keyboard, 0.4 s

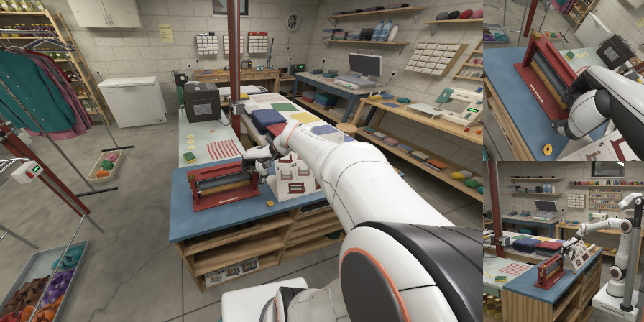R 51 495 500, -1 100 -1, -70 0 71, 28, tips 21 32 176, 21 101 178, 9 62 105, -14 57 94, -31 56 84. Base. Camera 676, 0 62 79, 100 0 0

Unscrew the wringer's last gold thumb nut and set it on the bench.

> a48 r20 w1 e13 x1
